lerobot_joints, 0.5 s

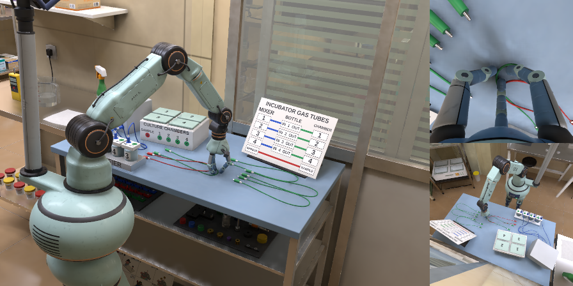R joints 22 45 93 3 38 -135, 497 -204 15, -1 0 -100, -36 93 0, 20, tips 0 -18 146, 15 9 146, -16 9 146. Torso joints 314. Base. Camera -963 -968 897, 80 43 -42, 49 -87 5
{"j1.pos": 21.8, "j2.pos": 44.8, "j3.pos": 93.3, "j4.pos": 2.7, "j5.pos": 37.9, "j6.pos": -135.2, "grip.pos": 14, "thumb_x.pos": 0.0, "thumb_y.pos": -18.0, "thumb_z.pos": 146.2, "index_x.pos": 15.2, "index_y.pos": 8.9, "index_z.pos": 146.5, "middle_x.pos": -15.6, "middle_y.pos": 9.1, "middle_z.pos": 146.2, "t1.pos": 313.5, "forward.pos": 0.0, "left.pos": 0.0, "turn_left.pos": 0.0}

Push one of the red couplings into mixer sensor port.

{"j1.pos": 21.8, "j2.pos": 44.8, "j3.pos": 93.3, "j4.pos": 2.7, "j5.pos": 37.9, "j6.pos": -135.2, "grip.pos": 4, "thumb_x.pos": 0.0, "thumb_y.pos": -10.9, "thumb_z.pos": 146.3, "index_x.pos": 8.3, "index_y.pos": 4.4, "index_z.pos": 146.6, "middle_x.pos": -8.9, "middle_y.pos": 5.7, "middle_z.pos": 146.4, "t1.pos": 313.5, "forward.pos": 0.0, "left.pos": 0.0, "turn_left.pos": 0.0}
